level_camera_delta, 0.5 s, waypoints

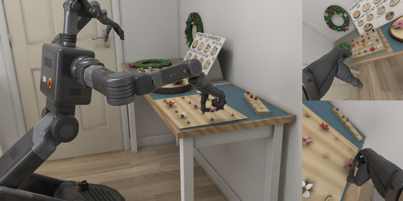R 228 456 1230, 0 100 0, 96 0 28, 15, tips 17 26 106, 17 68 107, 6 44 66, -10 41 60, -21 41 54. L -243 236 2044, 0 100 0, -85 0 -52, 96, tips 15 12 123, 21 -106 124, 4 -106 125, -13 -107 122, -28 -104 102. Base. Camera 501, -2 30 95, 100 5 0

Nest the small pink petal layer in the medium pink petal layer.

R464481683498492498497t500502499i500497499m500500500r500500500l500500500 L500500501500500500500 B500500500
